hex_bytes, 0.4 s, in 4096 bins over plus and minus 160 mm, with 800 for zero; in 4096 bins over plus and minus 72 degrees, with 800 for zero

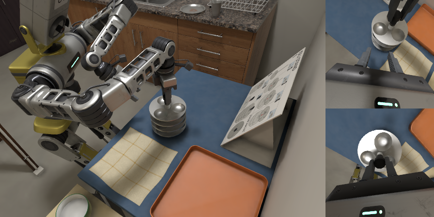R -22 551 621, 0 100 0, 30 0 -95, 30. L -146 558 659, 66 75 -4, -7 1 -100, 48. Base. Camera 1569, -5 70 71, 100 7 0

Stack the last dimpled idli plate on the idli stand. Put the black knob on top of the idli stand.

7FF800821800800800D23800800800800800800903800800800
